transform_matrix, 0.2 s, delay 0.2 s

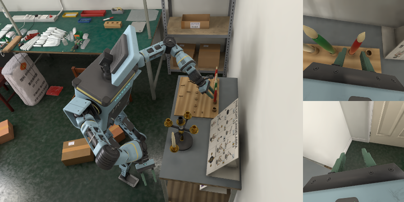R 488 -316 61, 61 -58 -53, -69 -72 -1, 50. L 582 454 97, 64 10 -76, 17 -99 1, 42. Base. Camera 950 -772 1445, -41 54 -73, 86 49 -12
right matrix: 0.384 -0.689 0.615 0.488 -0.372 -0.725 -0.580 -0.316 0.845 -0.006 -0.535 0.061; gripper: 0.050
left matrix: 0.753 0.168 0.636 0.582 0.131 -0.986 0.104 0.454 0.645 0.005 -0.764 0.097; gripper: 0.042
base: 0.000 0.000 0.000

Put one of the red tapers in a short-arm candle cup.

right matrix: 0.384 -0.689 0.614 0.488 -0.372 -0.725 -0.580 -0.316 0.845 -0.006 -0.535 0.061
left matrix: 0.753 0.168 0.636 0.599 0.132 -0.986 0.105 0.456 0.644 0.005 -0.765 0.069
